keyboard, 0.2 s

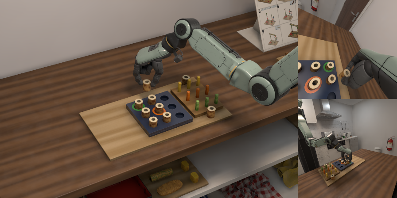R 28 1077 1432, -1 100 1, -98 -1 20, 11, tips 20 36 149, 21 80 150, 8 52 86, -13 49 76. Camera 1174, 2 63 78, 100 -3 0

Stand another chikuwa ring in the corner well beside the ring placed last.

> d36 f3 s5 x11 index -1 -1 0 middle 0 0 -4 ring 0 0 -3
